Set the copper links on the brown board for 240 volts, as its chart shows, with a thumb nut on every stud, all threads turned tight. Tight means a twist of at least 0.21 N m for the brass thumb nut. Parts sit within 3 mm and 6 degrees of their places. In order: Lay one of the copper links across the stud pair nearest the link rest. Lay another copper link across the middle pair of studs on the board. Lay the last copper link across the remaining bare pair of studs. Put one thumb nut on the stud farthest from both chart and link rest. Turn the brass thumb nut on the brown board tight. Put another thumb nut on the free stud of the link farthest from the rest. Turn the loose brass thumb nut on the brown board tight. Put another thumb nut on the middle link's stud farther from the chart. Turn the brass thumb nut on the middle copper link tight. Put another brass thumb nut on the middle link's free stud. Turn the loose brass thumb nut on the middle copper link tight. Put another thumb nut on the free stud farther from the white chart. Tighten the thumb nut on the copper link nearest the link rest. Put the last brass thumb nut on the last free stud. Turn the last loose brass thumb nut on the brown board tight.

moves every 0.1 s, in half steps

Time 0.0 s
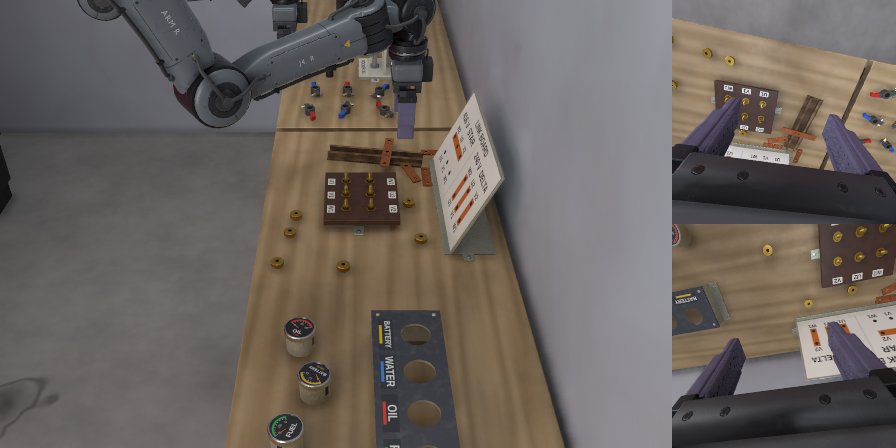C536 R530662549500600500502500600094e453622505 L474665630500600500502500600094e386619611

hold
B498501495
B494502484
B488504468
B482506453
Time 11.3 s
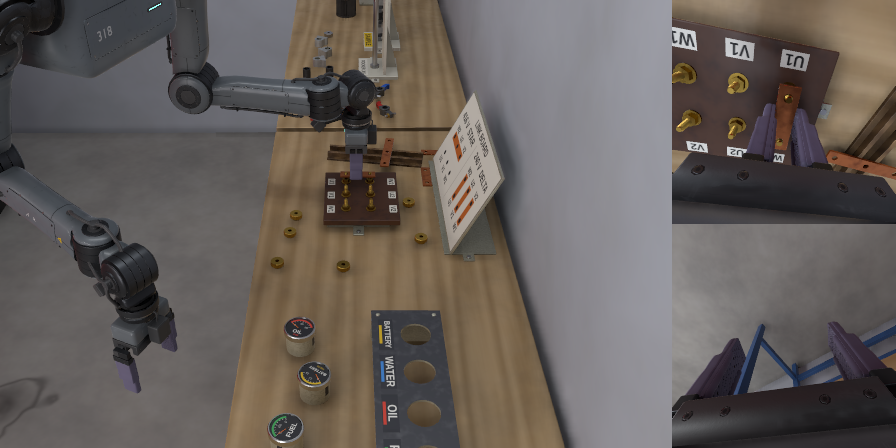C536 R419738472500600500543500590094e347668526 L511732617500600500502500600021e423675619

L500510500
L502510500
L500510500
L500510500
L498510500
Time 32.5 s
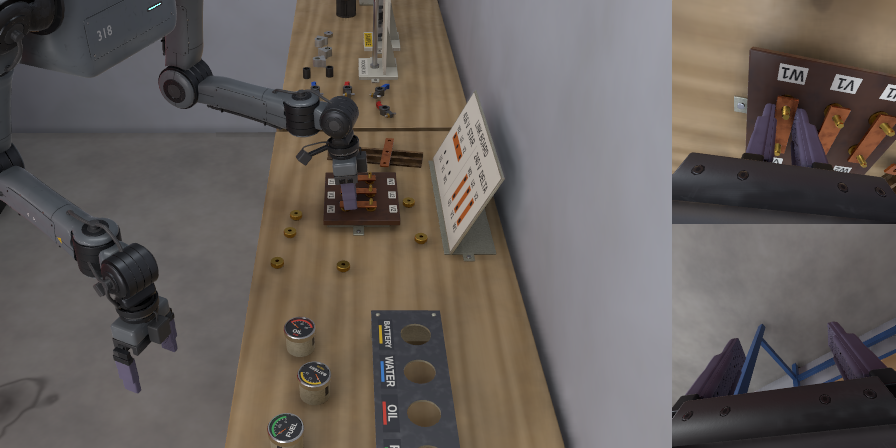C536 R419738472500600500543500590094e348667526 L507734589511599500502500600021e418674623

L500510500
L500510502
L500500500
hold
hold
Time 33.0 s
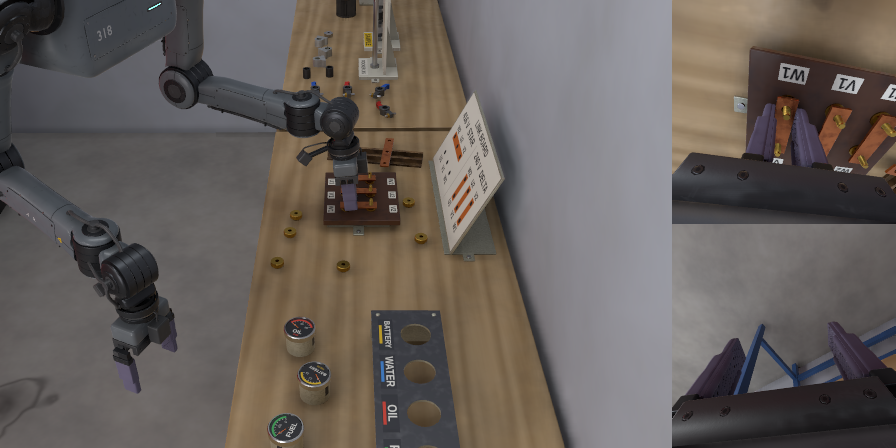C536 R419738472500600500543500590094e348668526 L508734589511599500502500600021e418674623

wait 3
L498500502500500500510
hold
L500500500
hold
L500498500
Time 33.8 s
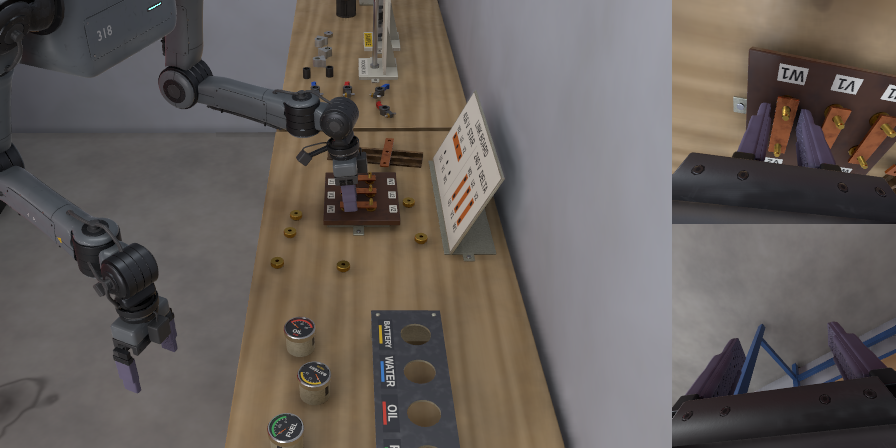C536 R419738472500600500543500590094e348667526 L507734589511599500502500600031e418674623

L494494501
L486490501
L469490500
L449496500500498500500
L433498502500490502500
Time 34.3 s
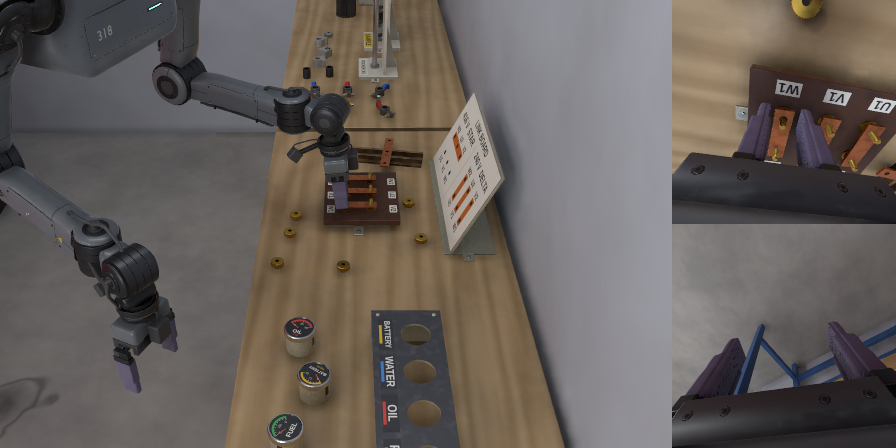C536 R419738472500600500543500590094e348668526 L501732589511599500502500600031e413673627

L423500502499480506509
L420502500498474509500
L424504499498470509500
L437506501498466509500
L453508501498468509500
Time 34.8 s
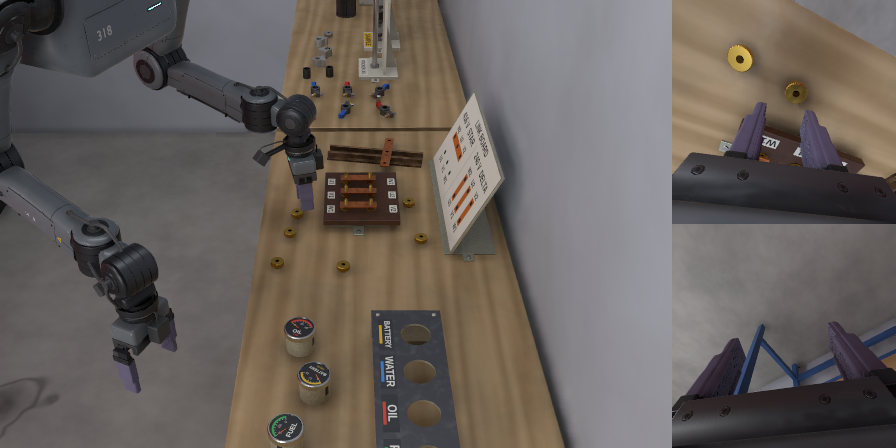C536 R418738472500600500543500590094e348668526 L481733590504600500476501597040e402668635

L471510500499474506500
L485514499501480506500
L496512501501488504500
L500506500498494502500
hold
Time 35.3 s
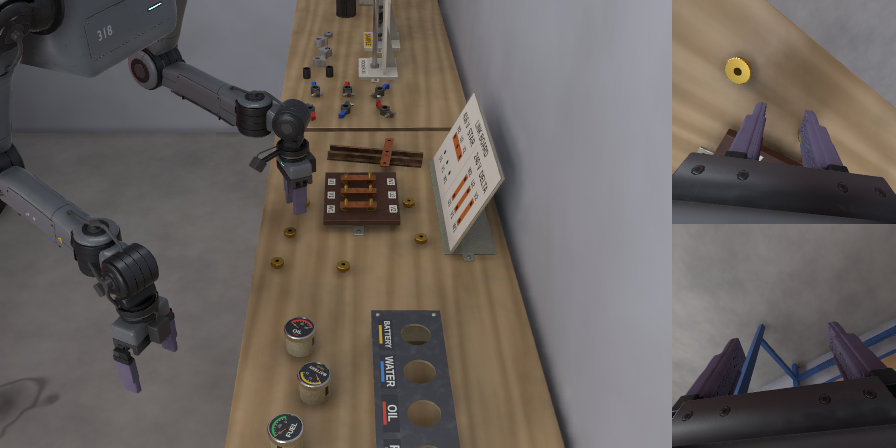C536 R419738472500600500543500590094e348667526 L476736590500600500461500592040e399668633

hold
hold
L501492504500494500500
L502486510500488500500
L510488527500486500500
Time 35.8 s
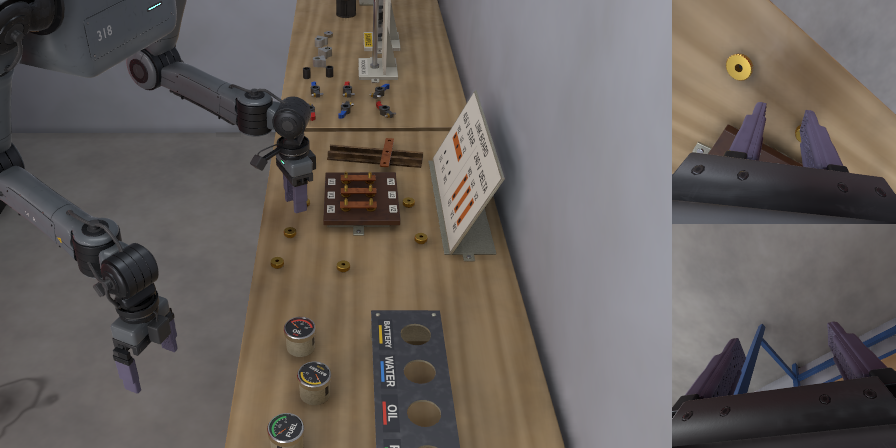C536 R419738472500600500543500590094e348667526 L477734591500600500456500590040e399668633

L515494544500482500500
L516500548500480500500
L513504544502482500500
L508510531502484500500
L505514515500488500500
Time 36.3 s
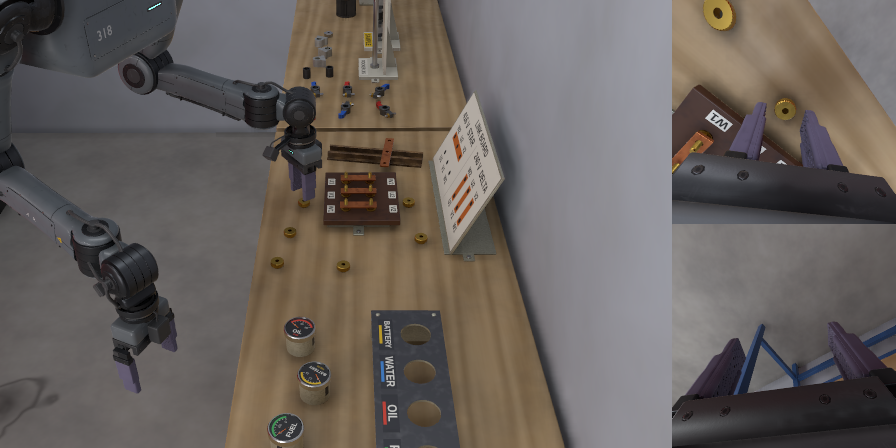C536 R419738472500600500543500590094e348667526 L480734602500600500442500582040e396668627

L501512504500492500500
L500506500
hold
hold
hold
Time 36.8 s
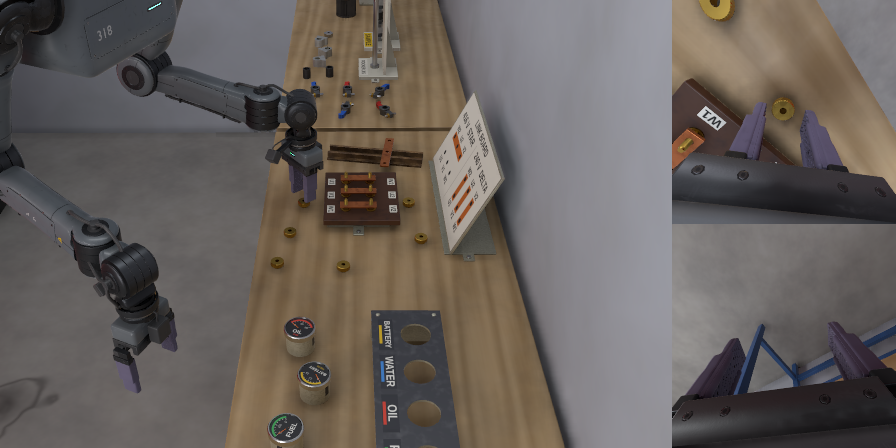C536 R419738472500600500543500590094e348667526 L480736602500600500439500579040e395668626

L500512498
L500522500
L500526500
L500524500
L500516498
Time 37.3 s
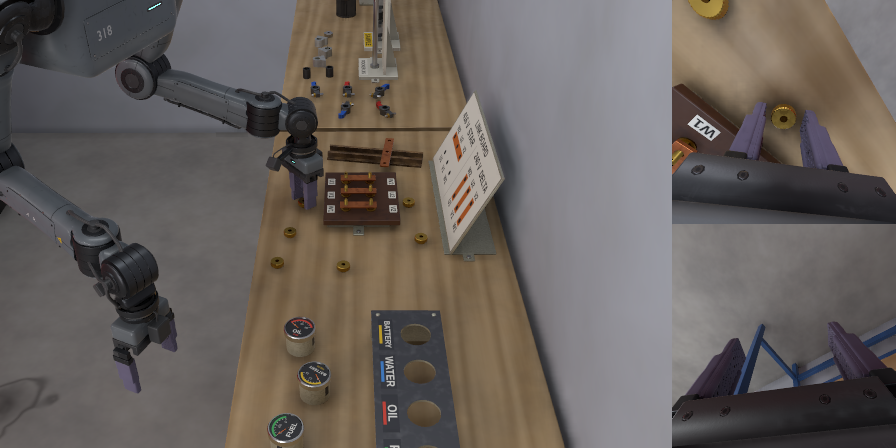C536 R419738472500600500543500590094e348667526 L480741602500600500439500580040e395668622

L500508500500500500460
hold
L500502500
hold
hold
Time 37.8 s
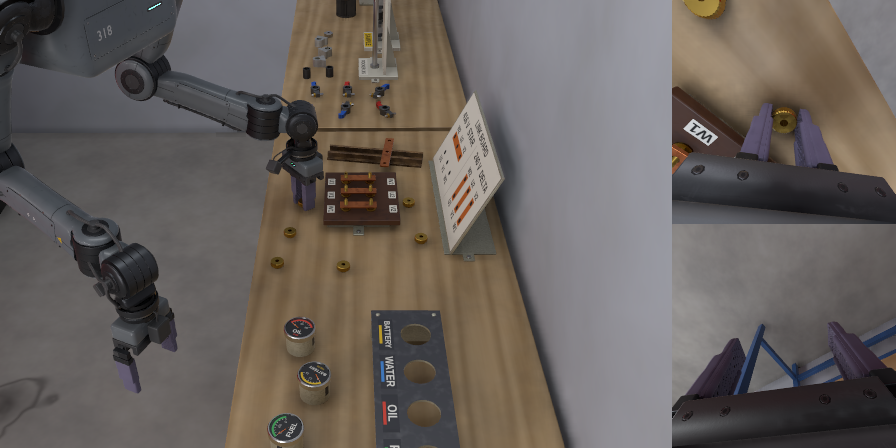C536 R419738472500600500543500590094e348667526 L480743602500600500439500580028e395668621

hold
L500498500500494500500
L500488500500470500500
L502476500500440500500
L507458496502412500500
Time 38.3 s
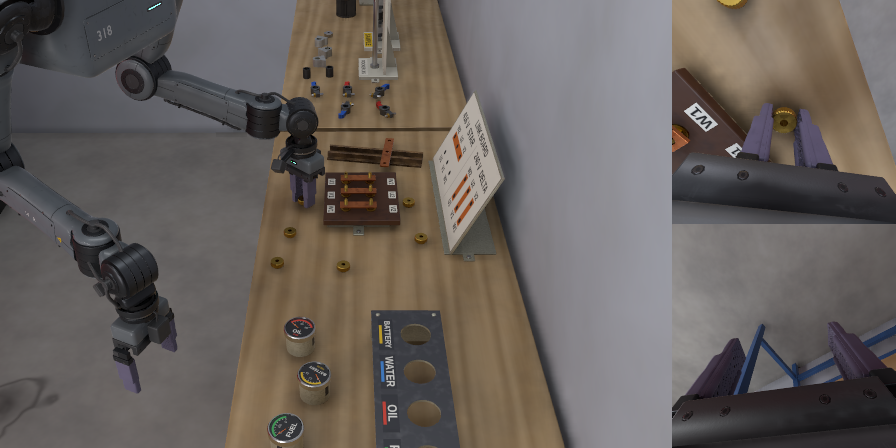C536 R418738472500600500543500590094e348667526 L480740602500600500422500563027e396668622

L515442493502394500500
L534436485500388500500
L556440472498386500500
L572462461498386500500
L577484458500384500500
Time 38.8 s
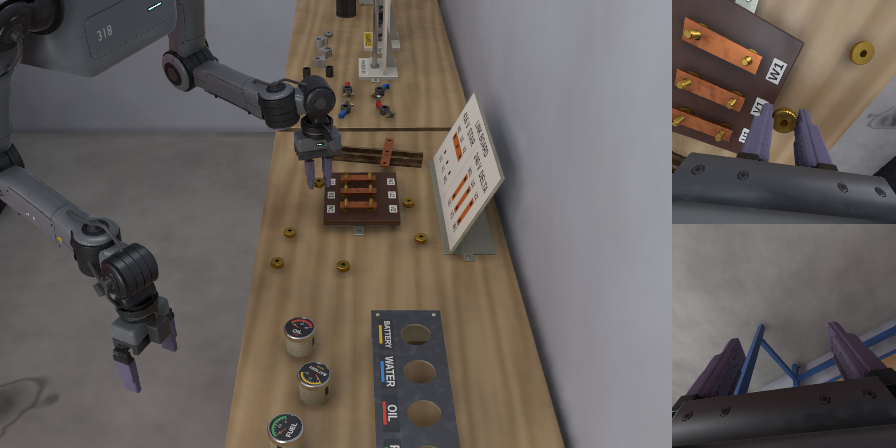C536 R419738472500600500543500590094e348667526 L492726596500600500407500464027e420672638

L568498462500384502500
L554504473500390500500e563506467
L535508483500406498500e526506466
L516512489500426500500
L505512495500454500500
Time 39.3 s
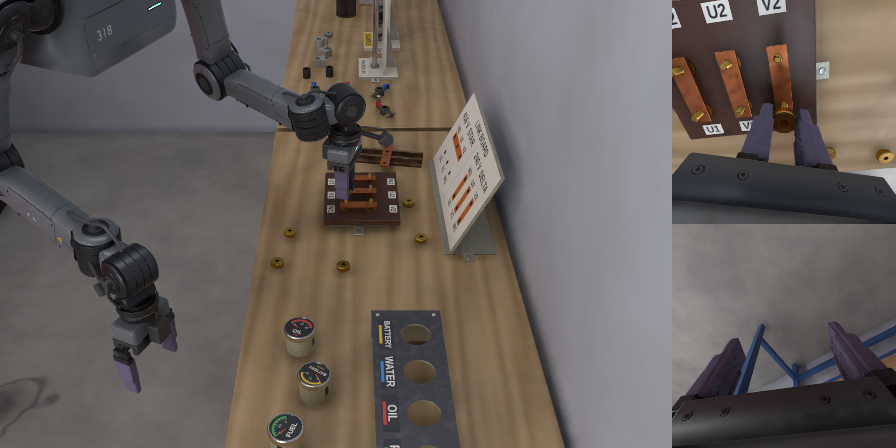C536 R418738472500600500543500590094e347667526 L504727589499600500474500404027e436673631

L504506499500480500500
L500504502500494500500
hold
hold
hold
hold
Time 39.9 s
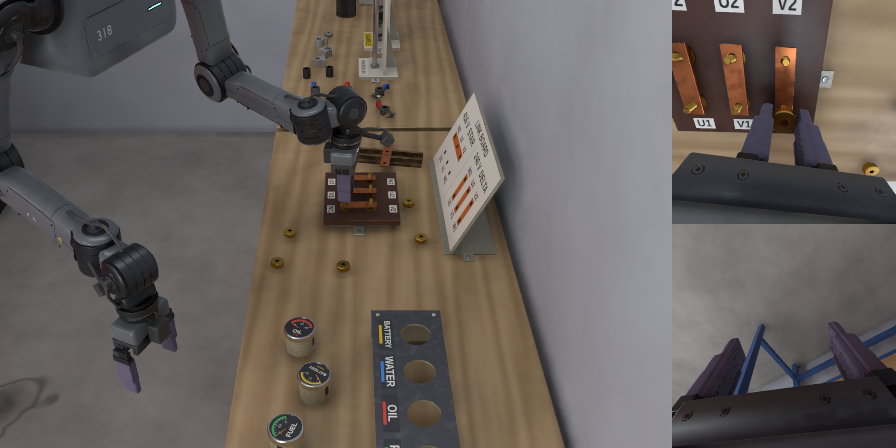C536 R419738472500600500543500590094e348667526 L504728589500600500483500402027e436674630

L500502500
L500504500
L500506500
L500508500
L500510500
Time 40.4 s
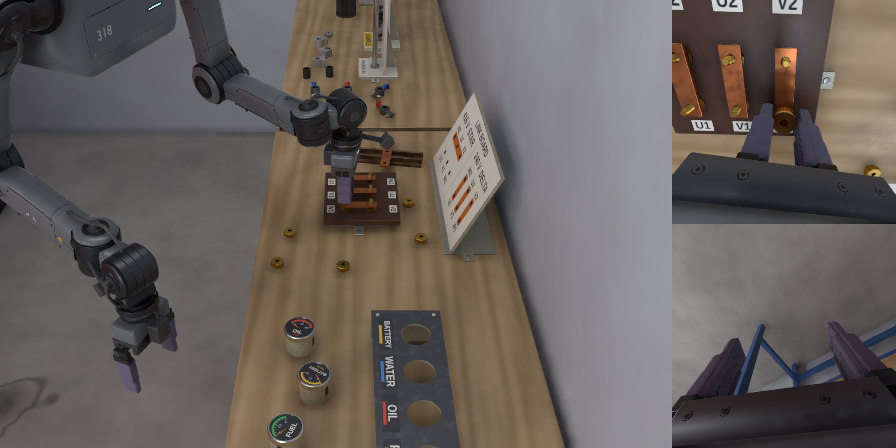C536 R419738472500600500543500590094e348667526 L504730589500600500483500402027e435674628

L500510500
L500510500
L502510500
L500510498
L500510500
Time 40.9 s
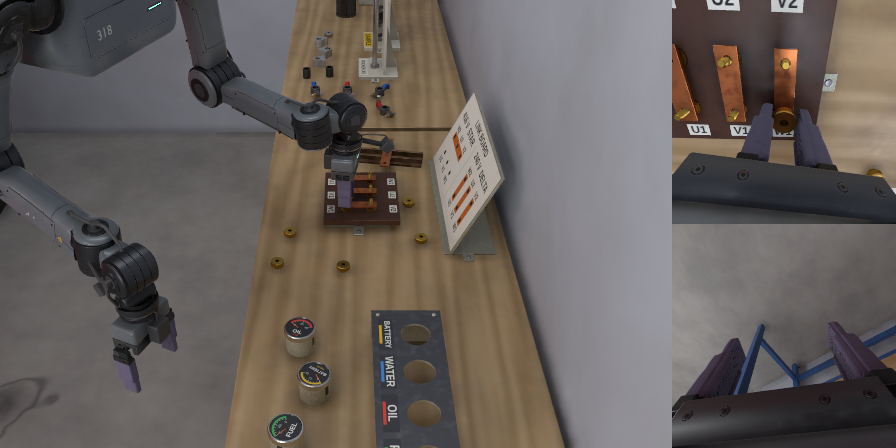C536 R419738472500600500543500590094e348667526 L504732589500600500483500402027e433675625

L500500500
hold
hold
hold
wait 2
L500500500500546500500
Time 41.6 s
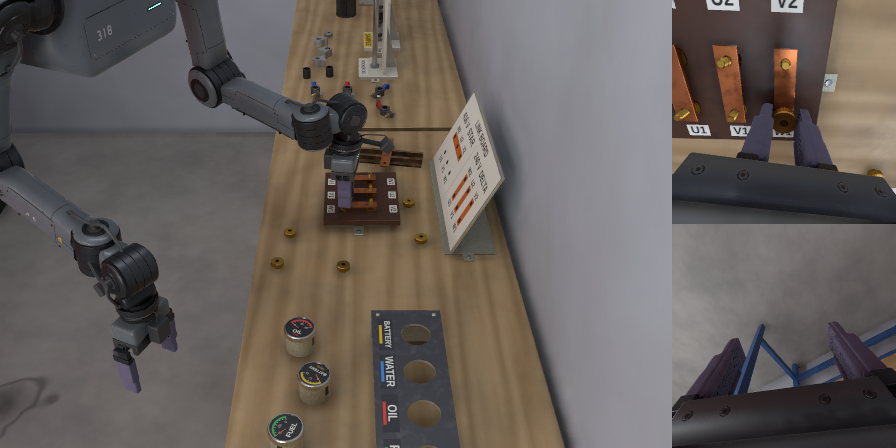C536 R419738472500600500543500590094e348667526 L505732589500600500483500402027e433675625

L500500500500594500500
L500502500500612500500
L500502500500616500500
L500502500500618500500
L500502500500618500500
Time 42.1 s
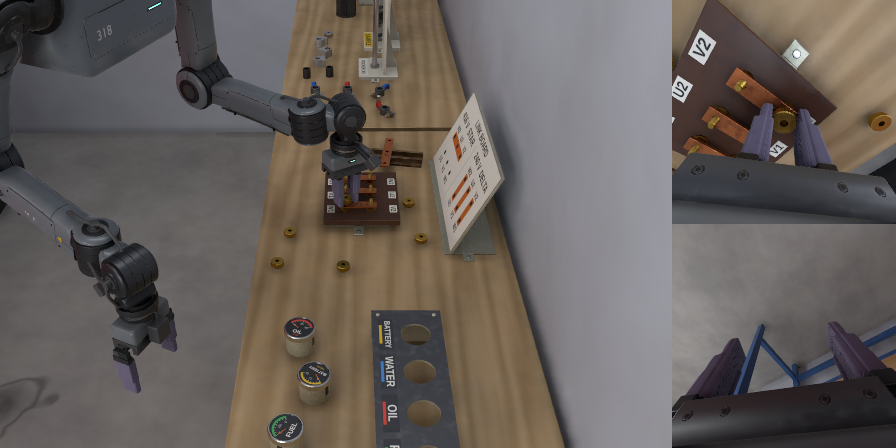C536 R418738472500600500543500590094e348667526 L505732589500600500412500452027e426675624

L500502500500618500500
L500502500500618500500
L500502500500616500500
L500502500500618500500
L500500500500618500500
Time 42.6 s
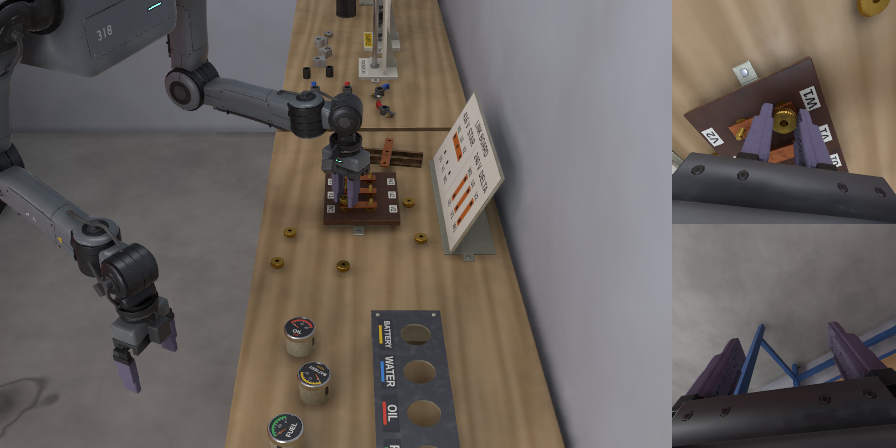C536 R419738472500600500543500590094e348667526 L504732589500600500426500567027e421675622

L500502500500618500500
L500502500500618500500
L500502500500618500500
L500502500500616500500
L500502500500616500500
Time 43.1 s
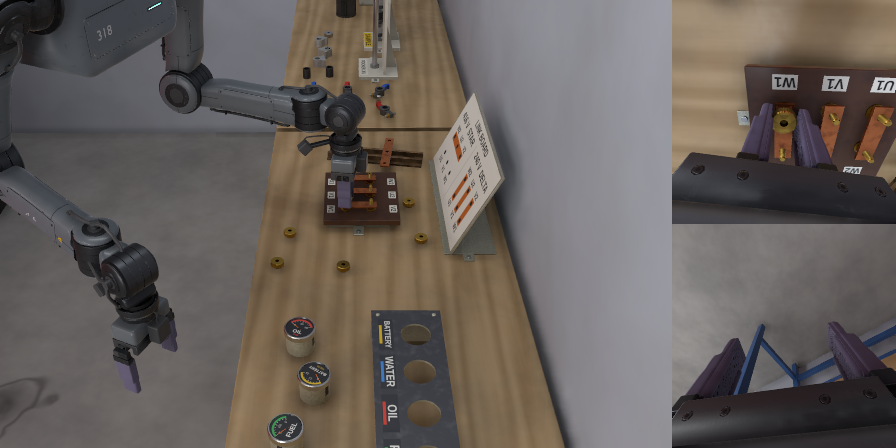C536 R419738472500600500543500590094e348667526 L504732589500600500517500599027e419675618

L500502500500618500500
L500502500500618500500
L500502500500618500500
L500502500500618500500
L500502500500616500500
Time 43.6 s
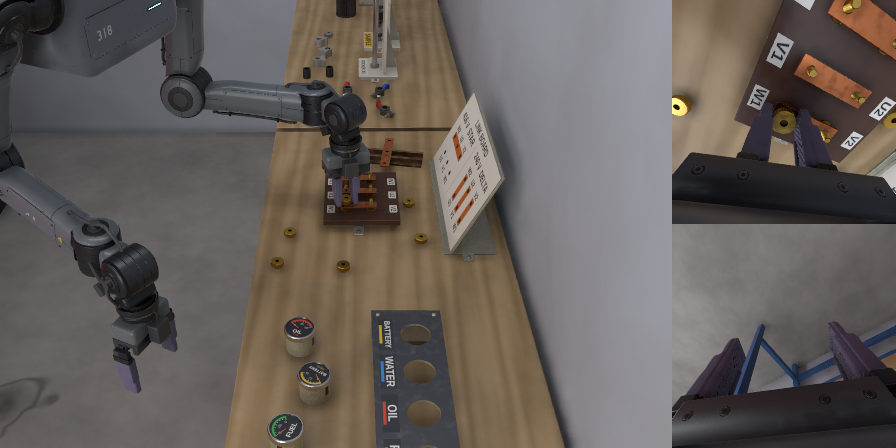C536 R419738472500600500543500590094e348667526 L505732589500600500599500516027e420675613

L500502500500616500500
L500502500500618500500
L500502500502618500500
L500502500502618500500
L500502500500618500500
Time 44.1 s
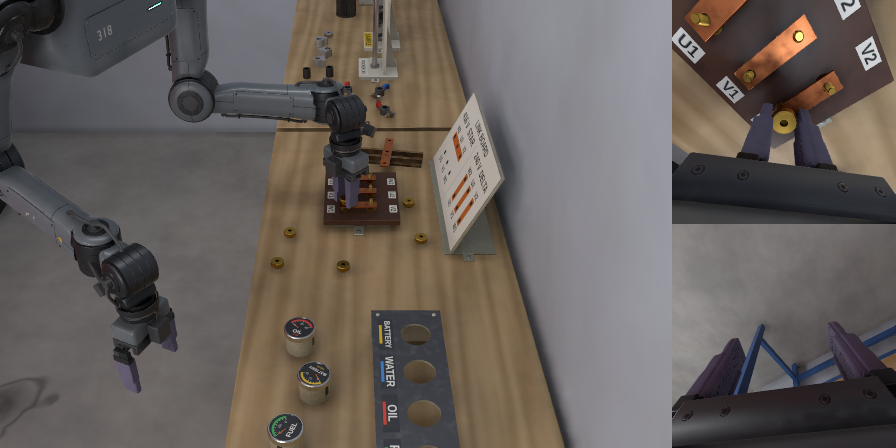C536 R419738472500600500543500590094e348667526 L505732589500600500558500419027e425675608

L500502500500618500500e509500492
L500502500500616500500e500500502
L500502500500608500500e499500504
L500502500500592500510
L500502500500554500508e502500500
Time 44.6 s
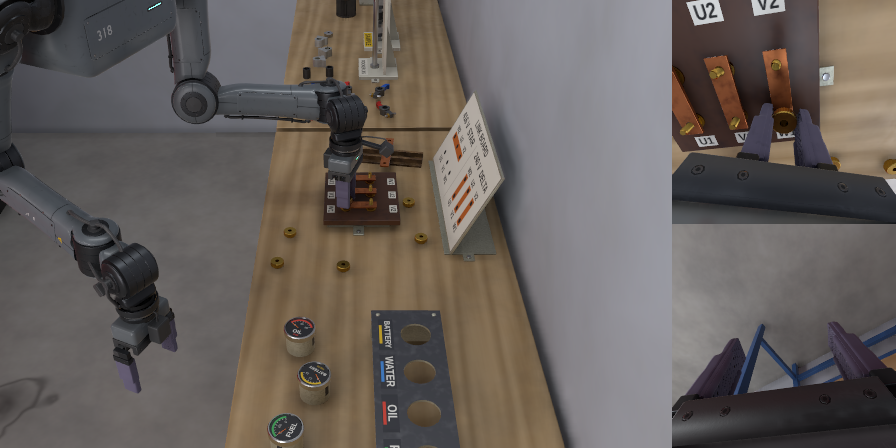C536 R419738472500600500543500590094e348667526 L505732589500600500460500408027e426675606

L500502500500518500500
hold
hold
hold
L502498500500492500500
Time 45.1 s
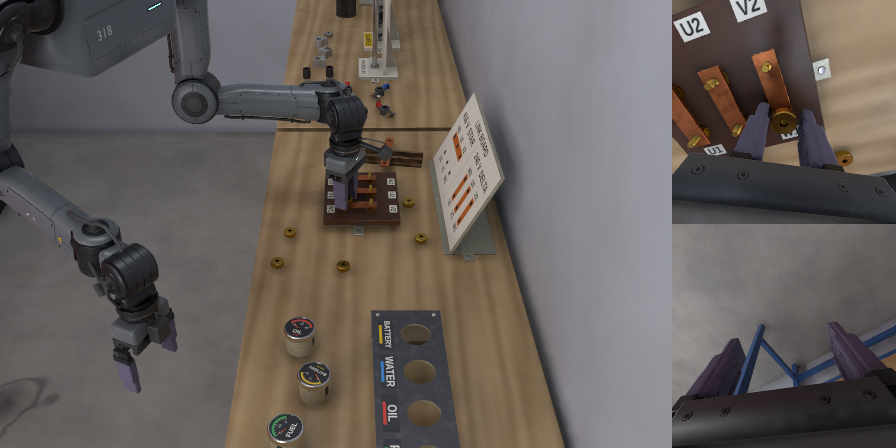C536 R419738472500600500543500590094e348667526 L504733589500600500453500412035e426675606

L500498500500452500500
L500500500500410500500
L498500500500390500500
L500500500500384500500
L500500500500382500500
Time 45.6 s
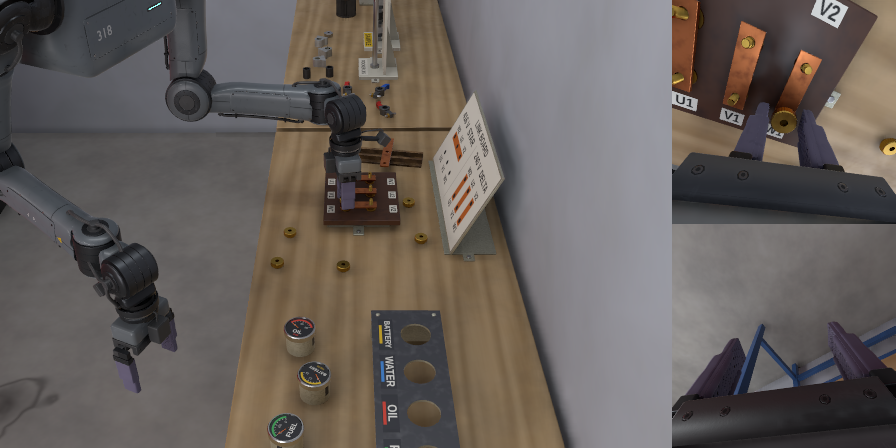C536 R418738472500600500543500590094e348667526 L504732589500600500518500402035e422675610

L500500500500382500500
L500498500500382500500
L500500500500384500500
L500500500500384500500
L500500500500382500500
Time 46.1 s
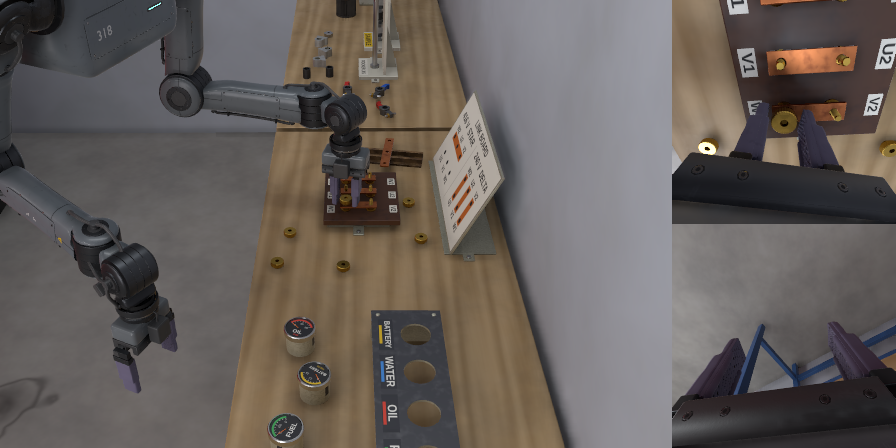C536 R419738472500600500543500590094e348667526 L504732589500600500599500485035e419675615

L502500500500382500500
L500500500500384500500
L500500500500384500500
L500500502500382500500
L500500500500382500500
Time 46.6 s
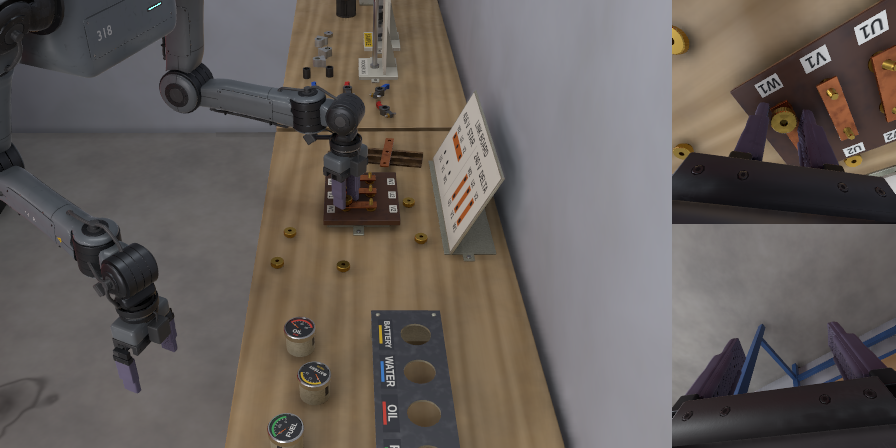C536 R419738472500600500543500590094e348667526 L505732589500600500557500582035e419675619

L500500500500382502500
L500500500500382502500
L500498500500384500500
L500498500500384500500
L500500500500382500500
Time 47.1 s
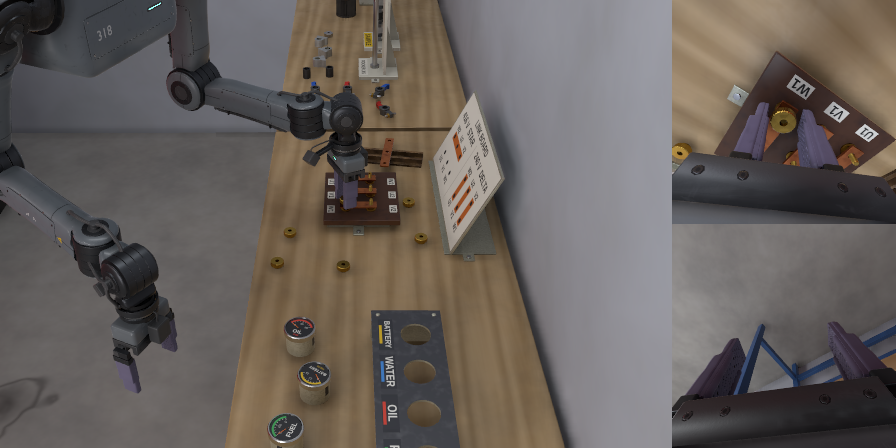C536 R418738472500600500543500590094e348667526 L504732589500600500451500587035e423675622

L502500500500382500500
L500500500500382500500
L498500500500384502500
L500500500500384502500
L502500500500382500500
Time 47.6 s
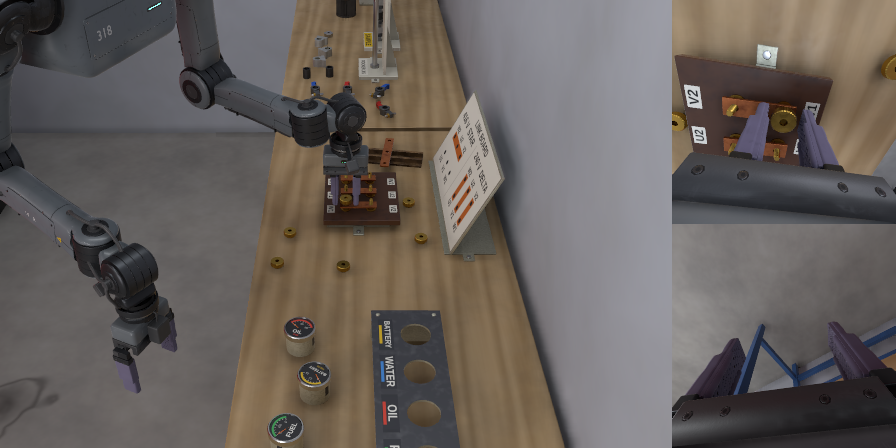C536 R418738472500600500543500590094e348667526 L504732589500600500400500505035e430675624

L500498500500382500500e520498506
L498500500500384500500e507498505
L500500500500384500500e502500502
L500500500500392502500e502500502
L500500500500408502465e502498502
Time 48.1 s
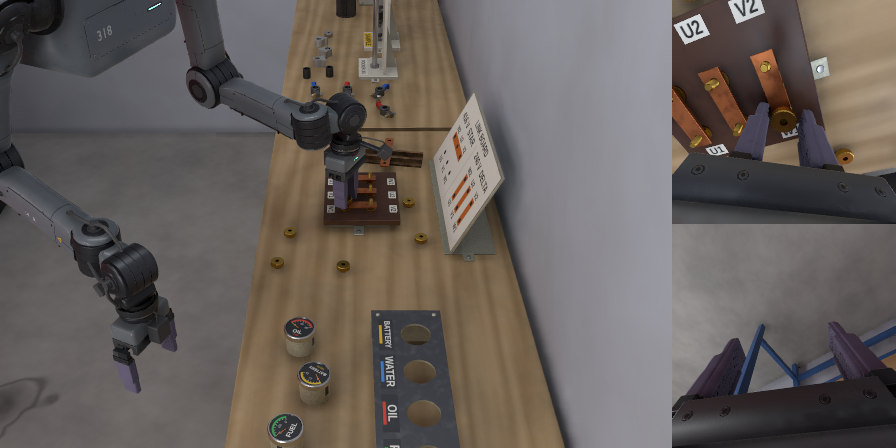C536 R419738472500600500543500590094e348668526 L504732589500600500459499409035e432675625

L500500500500444500500
hold
hold
hold
hold
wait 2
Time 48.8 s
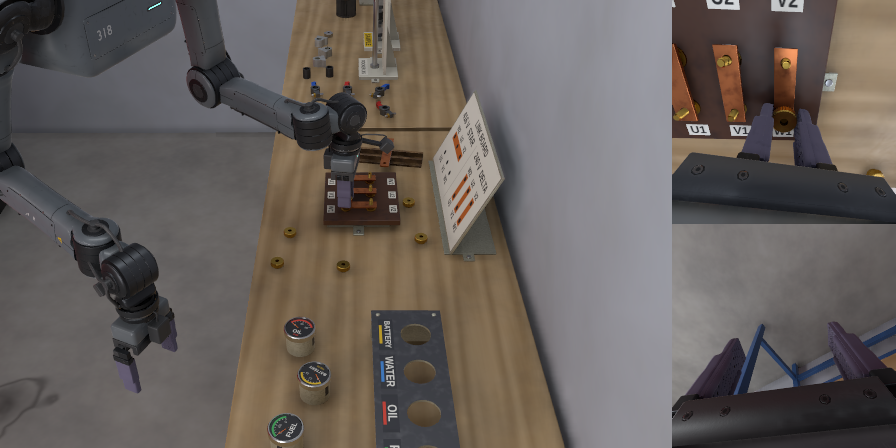C536 R419738472500600500543500590094e348667526 L504732589500600500483500402026e433675625

L502500500500546500500
L502500500500594500500
L502500500500612500500
L500500500500616500500
L500500500500616498500
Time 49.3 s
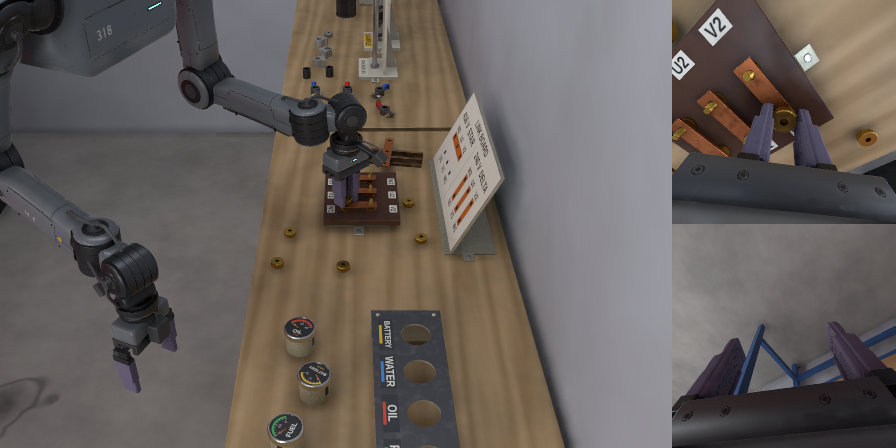C536 R418738472500600500543500590094e348667526 L504732589499600500418499443026e427675624

L500500500500618498500
L500500500500618500500
L500500500500616500500
L500500500500616500500
L500500500500618500500
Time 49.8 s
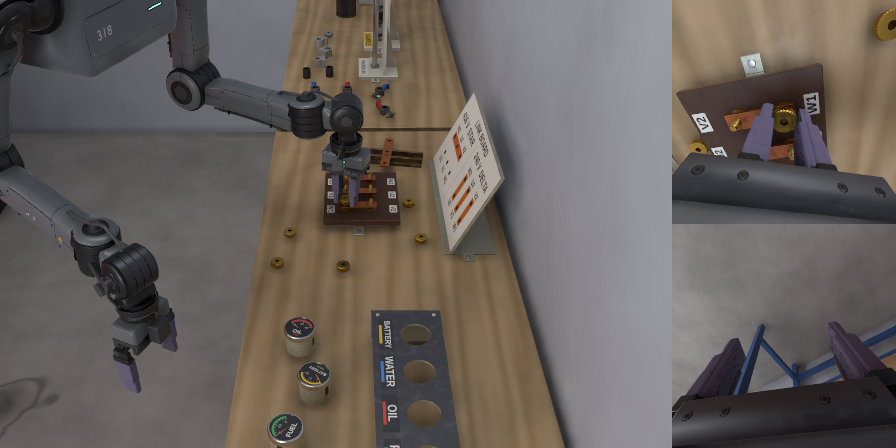C536 R419738472500600500543500590094e348667526 L505732589500600500412500548026e422675622

L500500500500618500500
L500500500500618500500
L500500500500618500500
L500500500500616500500
L500500500500618500500
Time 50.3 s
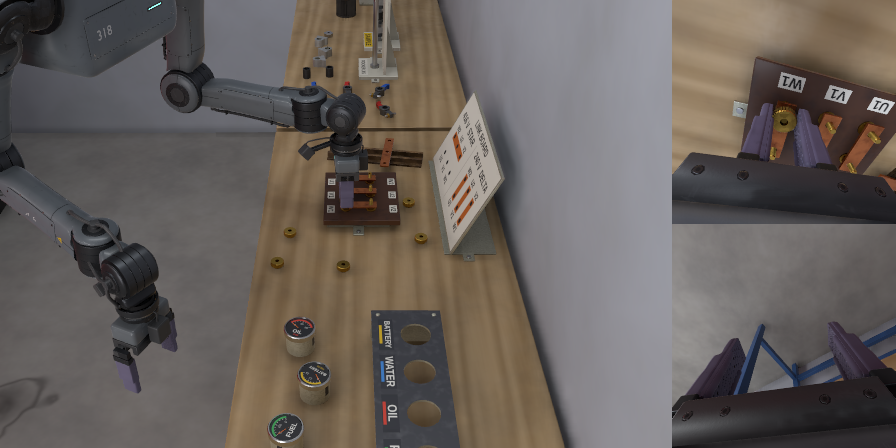C536 R419738472500600500543500590094e348667526 L505732589500600500506500600026e419675619

L500500500500618500500
L500500500500616500500
L500500500500618500500
L500500500500618500500
L500500500500618500500e512502471
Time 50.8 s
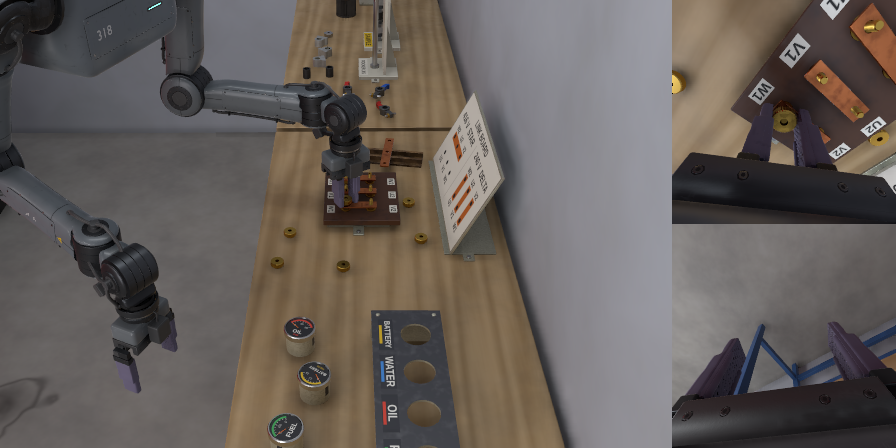C536 R419738472500600500543500590094e348667526 L505732589500600500588500548026e420675615

L500500502500616500500
L500500502500618500500
L500500502500618500500
L500500502500618500500
L500500502500616500500e519498482
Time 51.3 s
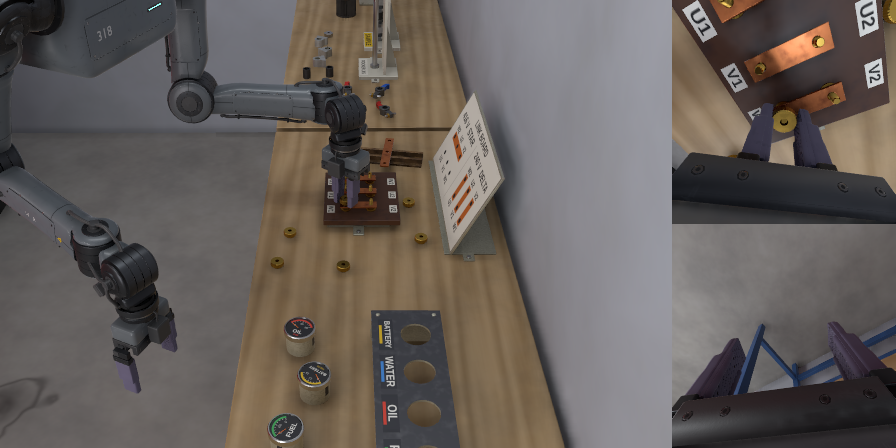C536 R419738472500600500543500590094e347668526 L504732589500600499575499434026e424675607

L500500502500618500500e511498492
L500500502502618500500e504500499
L500500500502616500500e502500500
L502500500500608500500e500500502
L502500500500592500510e501500504
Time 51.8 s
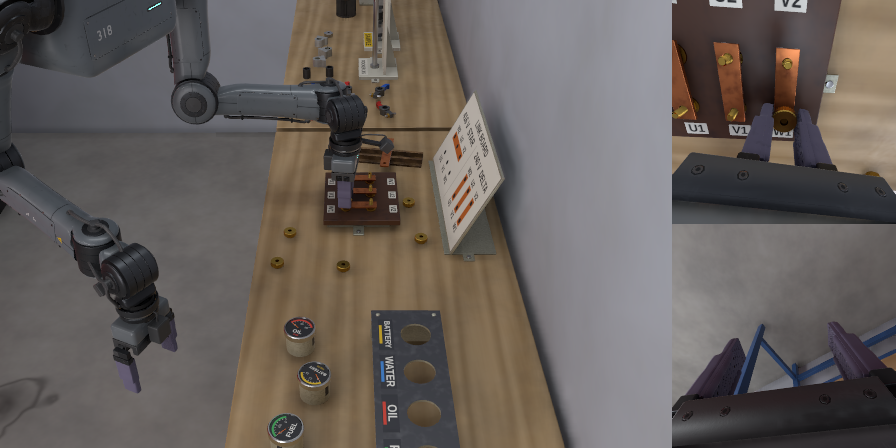C536 R418738472500600500543500590094e348667526 L504732589500600500476500403026e426675606

L502500500500556500509
hold
hold
L498500500500492500500
L498500500500454500500
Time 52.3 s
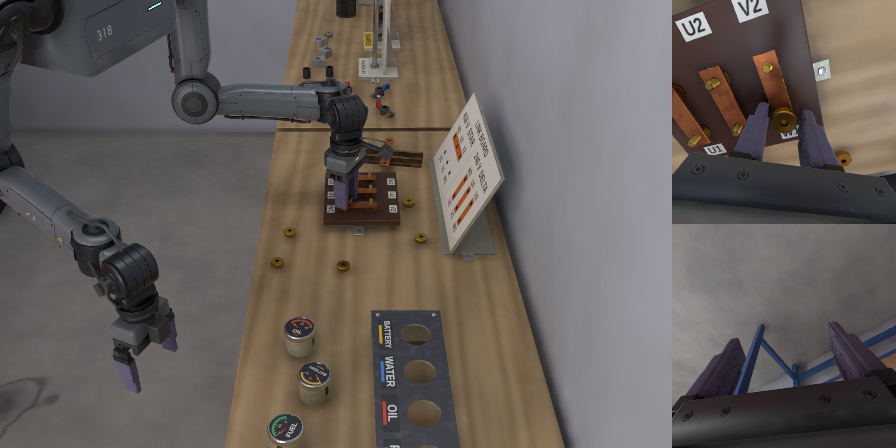C536 R419738472500600500543500590094e348667526 L505732589500600500455500411035e426675606

L500500500500410500500
L500500500500390500500
L500500500500384500500
L500500500500382500500
L500500500500382500500
